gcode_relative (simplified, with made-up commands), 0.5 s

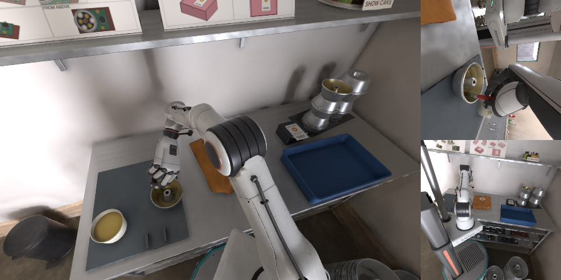R 207 543 989, -56 43 -71, -63 -78 3, 7, tips 22 52 176, 33 82 177, 9 80 177, -14 61 79, -31 60 72. Base. Head 26 50. Camera 10 194 1645, 58 28 -77, 44 -90 0

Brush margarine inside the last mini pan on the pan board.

G91 G1 X-17.0 Y-30.9 Z21.1 A0.0 B0.0 C0.0 S0.0
